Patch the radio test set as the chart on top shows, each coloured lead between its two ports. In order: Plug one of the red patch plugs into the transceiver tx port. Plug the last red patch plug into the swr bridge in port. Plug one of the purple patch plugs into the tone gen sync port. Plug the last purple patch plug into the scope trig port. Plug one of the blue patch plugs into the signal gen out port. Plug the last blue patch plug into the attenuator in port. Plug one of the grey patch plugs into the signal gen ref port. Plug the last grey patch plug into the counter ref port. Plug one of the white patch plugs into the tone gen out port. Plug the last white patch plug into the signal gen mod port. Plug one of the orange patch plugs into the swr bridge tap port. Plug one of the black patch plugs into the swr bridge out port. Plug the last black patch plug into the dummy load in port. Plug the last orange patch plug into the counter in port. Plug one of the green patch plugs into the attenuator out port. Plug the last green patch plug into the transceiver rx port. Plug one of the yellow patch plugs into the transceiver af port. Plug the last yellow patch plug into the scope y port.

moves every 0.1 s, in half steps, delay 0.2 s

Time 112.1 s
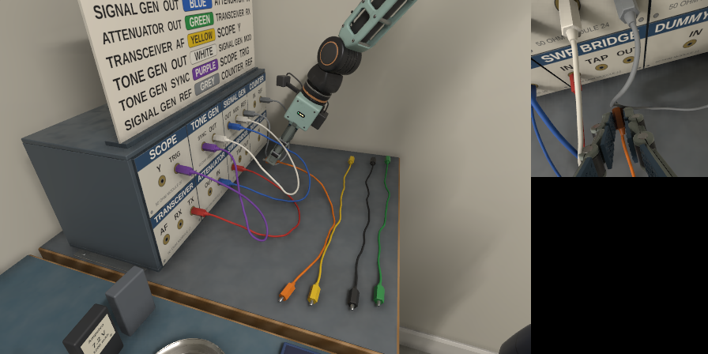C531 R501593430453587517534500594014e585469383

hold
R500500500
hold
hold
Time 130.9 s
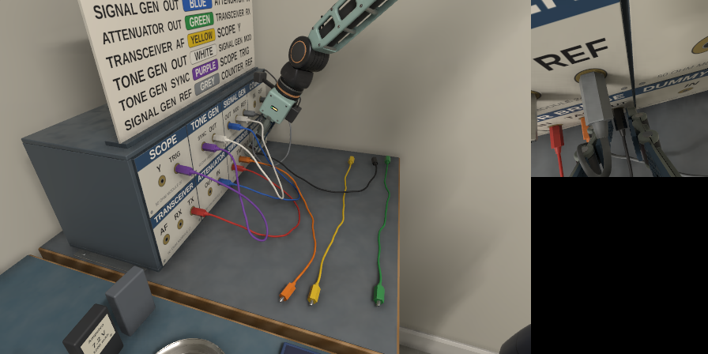C531 R490593444453587518536501593022e577480386

R574430474
R588426470498504499500
R600438473498524499500
R608458478498544499500
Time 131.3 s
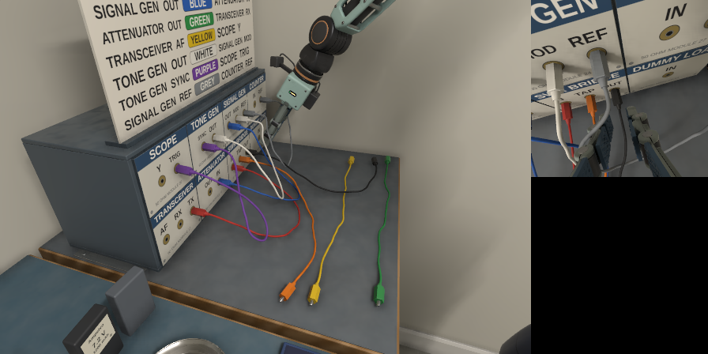C531 R502581440453586519537500593022e586468383

R610486490498556499500
R608508502498560499500
R600522507498560499500
R596528512500560500500
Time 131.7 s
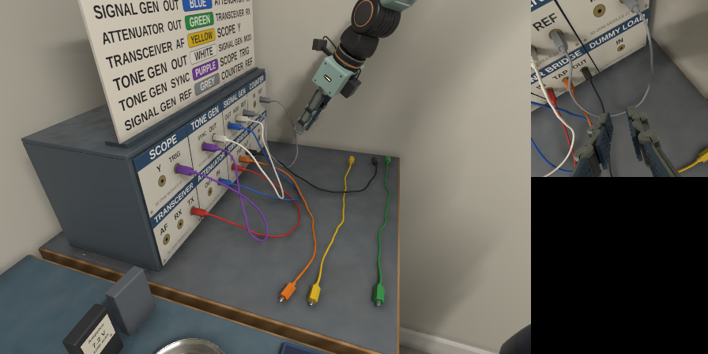C531 R525574436461586532565501576022e593451370

R591534514501560498500
R588538515499560497500
R587540517499560497500
R592542521501560498500
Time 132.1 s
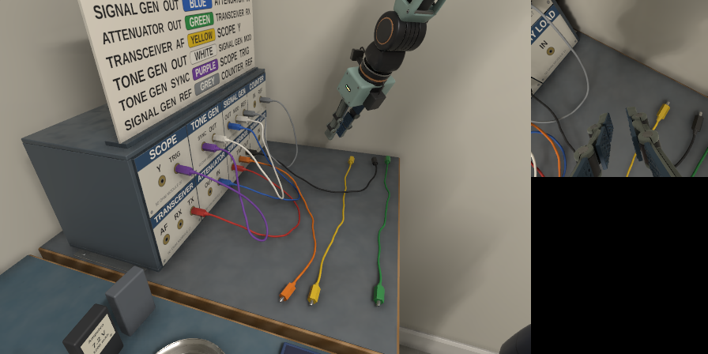C531 R545581438479587545591501541022e584448362

R595546520501556498500
R589544518501552498500
R573536516501540498500
R552528510501526498500
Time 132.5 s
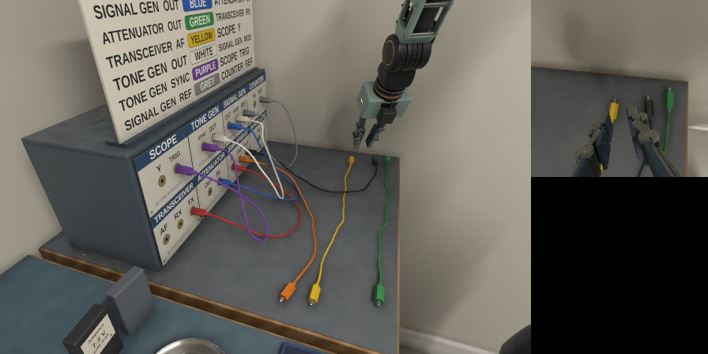C531 R565590443500587549600501499022e571454361

R528516506
R508506501500504500500
hold
R500500500
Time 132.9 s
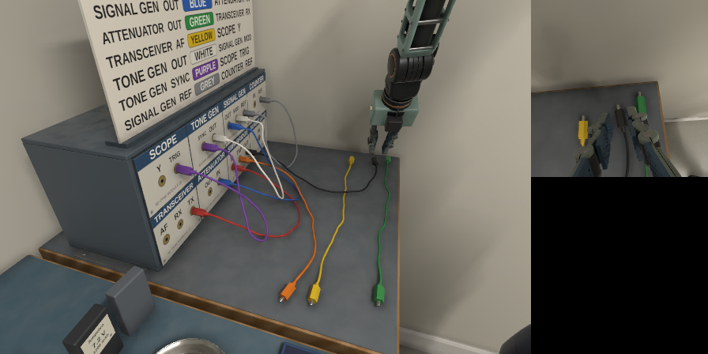C531 R575595445508587549598500482022e566460364

R499506502
R498528506501500498500
R497548508501502498500
R498550506
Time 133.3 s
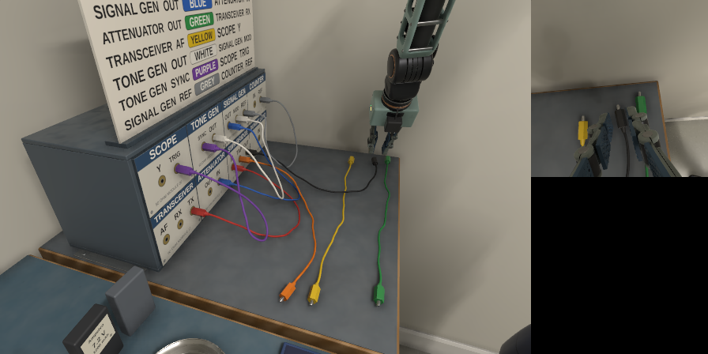C531 R575596445509587549598500482022e566460364

R499536502500500500478
R500518500
R498508499
hold
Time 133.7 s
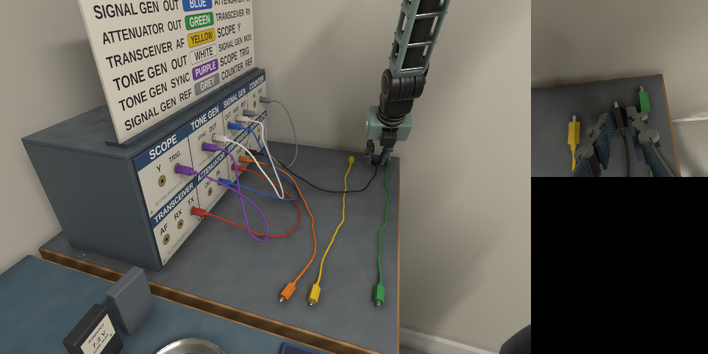C531 R574605446510586549598500481020e564467369

hold
hold
R501500498498498499500
R490472498498492499500
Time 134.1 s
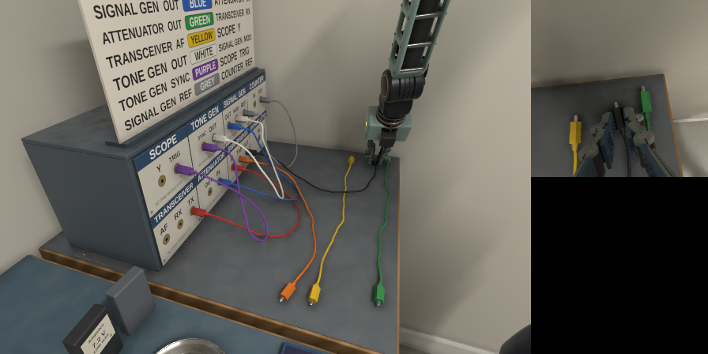C531 R574605446509586550598500481014e564467370

R474440501500482500500
R456424503500466500500
R443426505498450499500
R437434504498442499500
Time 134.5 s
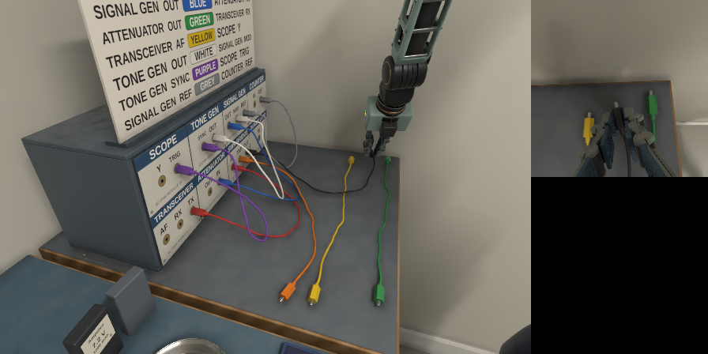C531 R570597446504586550600500492014e566462367

R431440502500440500500
R425448500500442500500
R417454499499440502500
R409462498499440502500
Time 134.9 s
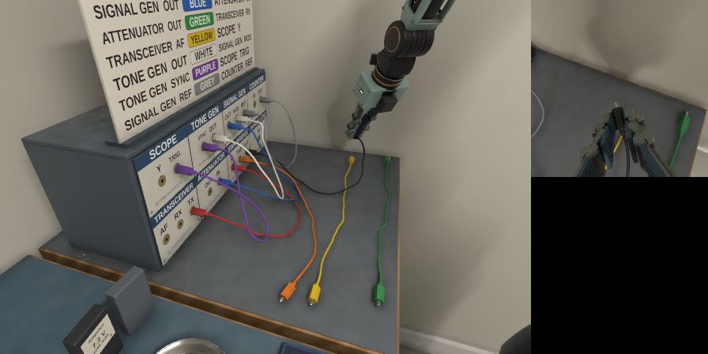C531 R556583447484587547594499534014e582451365

R403472503499442502500
R390494510498442499500
R384518519499444502500
R390546528499452502500
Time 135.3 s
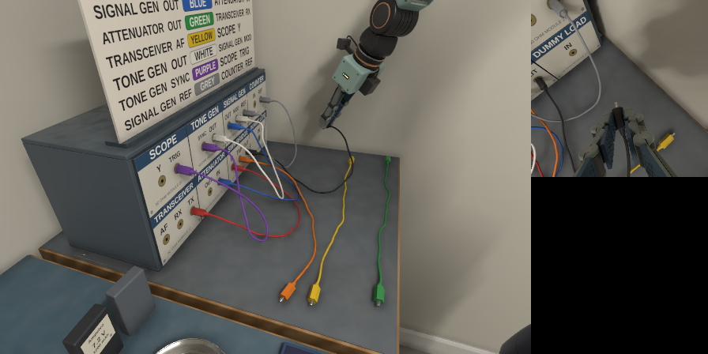C531 R535575447466587535571499571014e595450370

R402564534499460502500e474602571
R419576547501470503500
R438572558501480503500
R460548558502488501500
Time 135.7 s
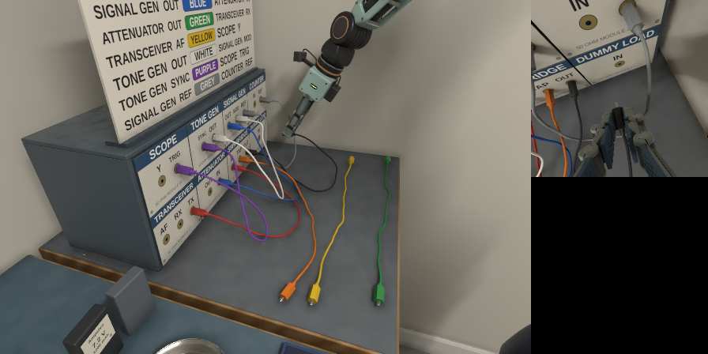C531 R512585453456587520542500591014e594468386

R473522545502494501500
R485506522
hold
R500502500
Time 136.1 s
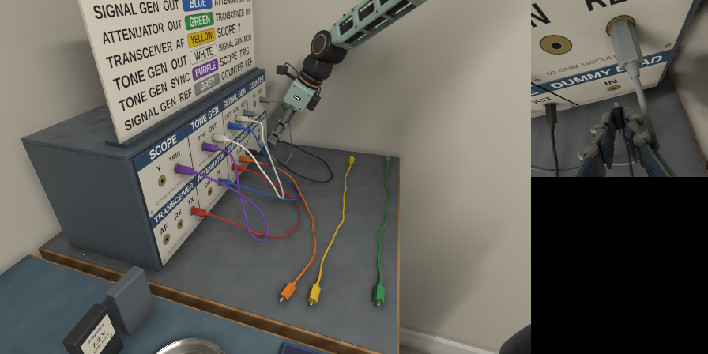C531 R505593464454587517535500594014e588488394

hold
hold
R497500501
R492496504499502502500
R485494505500502504500
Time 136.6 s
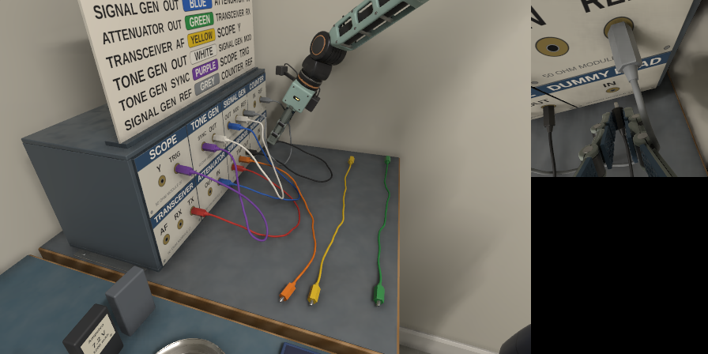C531 R504594464454587518535499594014e587489394

R481496506500500504500
R481500506
R480502508
R480500508
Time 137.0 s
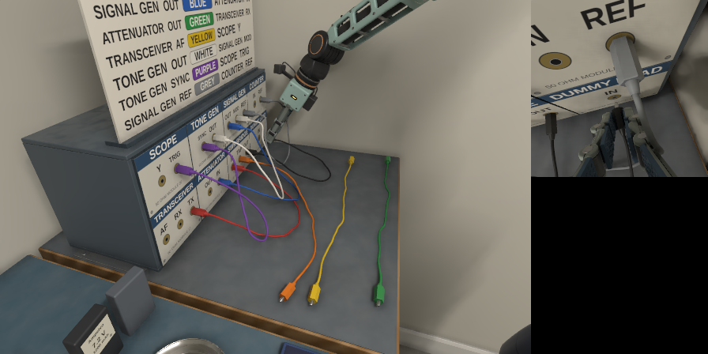C531 R502593465452586518536500593014e586490395

R478498509503500503500
R472498511504500508500
R467498514
R467496514504502508500
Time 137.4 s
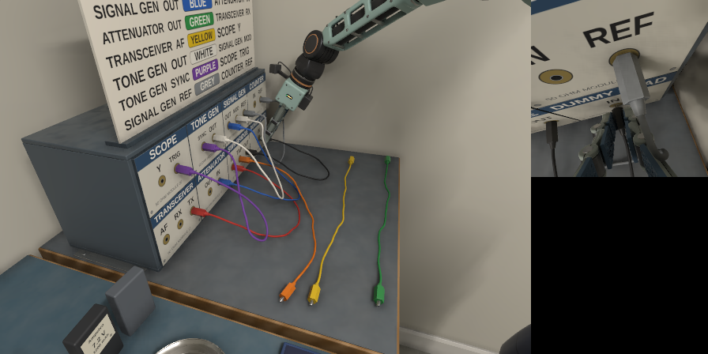C531 R499593466452586518536500593014e584493395

R471496510
R475496510
R488498504503500503500
R503500499502500501500
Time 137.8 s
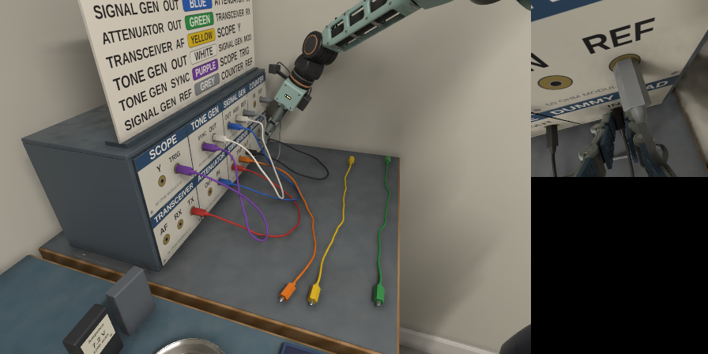C531 R498593467451585518536501593014e583494395

R505500498501500498500
hold
hold
hold
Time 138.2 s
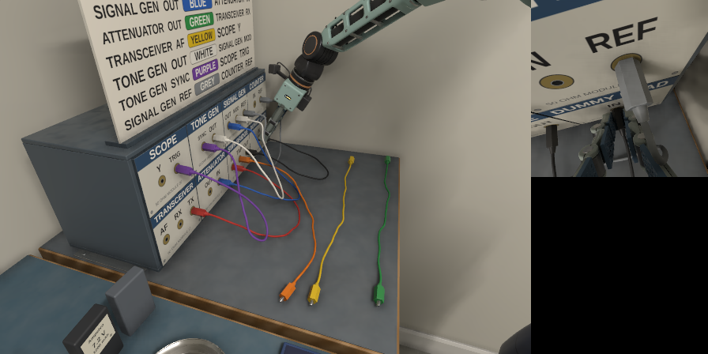C531 R498593467452585519536500593014e584493395

R503500497500500500510
R505500498500500500508
hold
hold
R503496499
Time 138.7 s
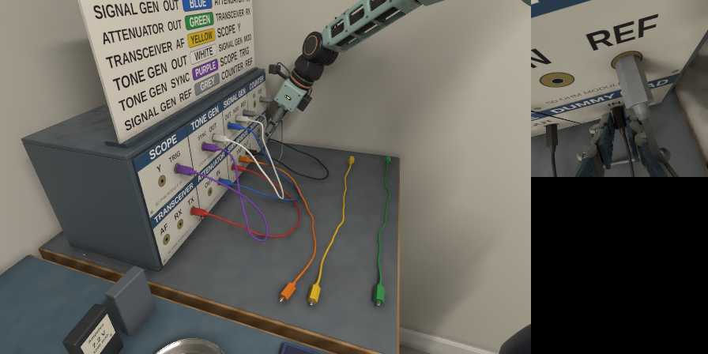C531 R499593466452585519536500593021e584492395

R520478492
R542456484
R567434476
R577428464498498499500
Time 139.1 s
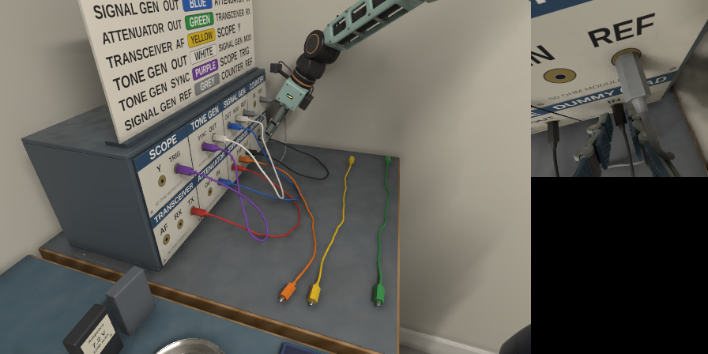C531 R500591466452586519536500593022e586489394

R571436445498488499500
R556450425498480499500
R534466402496472499500
R514482388496468499500
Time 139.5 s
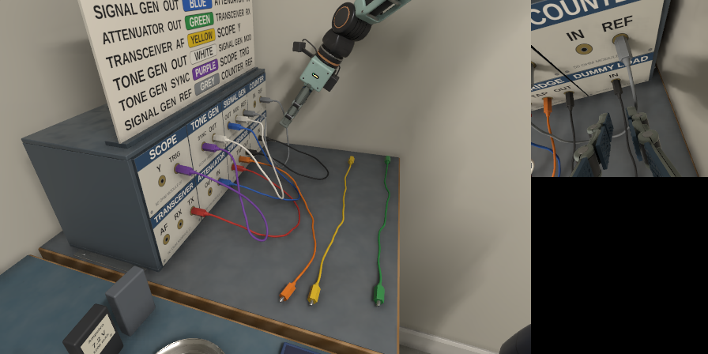C531 R515577458451585518533500594022e600471389

R502496386498466499500
R495502381498464499500
R490504381498462499500
R486506382498460499500
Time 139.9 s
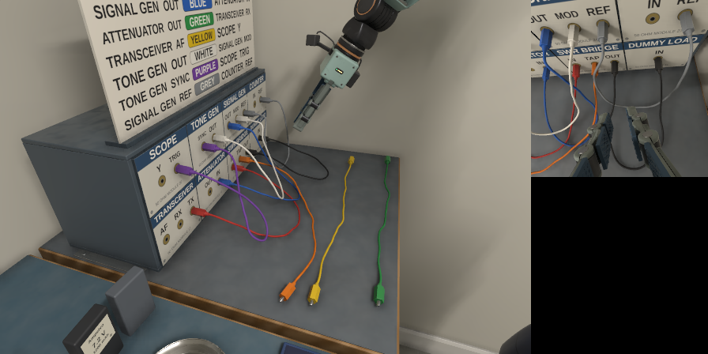C531 R520572435449586506512500599022e611461383

R485510386498460499500
R482512387498460499500
R481512384498458499500
R480512386499460497500
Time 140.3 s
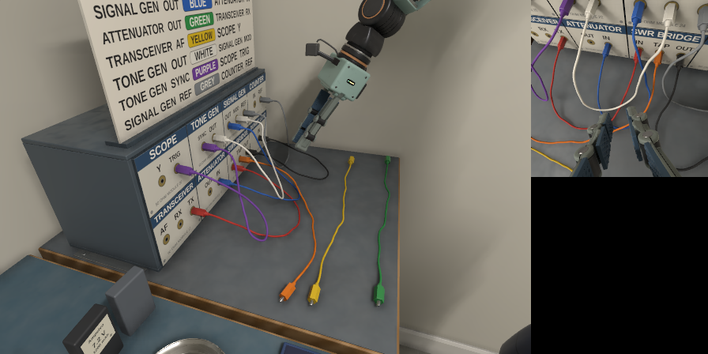C531 R518573410449586492484499599022e614458381

R478514385499460497500
R479518388498462499500
R479520388498462499500
R479524388500464500500
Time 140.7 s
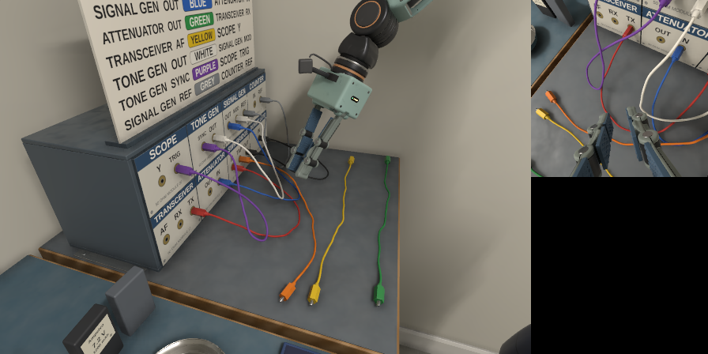C531 R514576385455586477455500589022e610458381

R479528390500466500500
R481536391498466499500
R483546402500470500500
R484552415500474500500
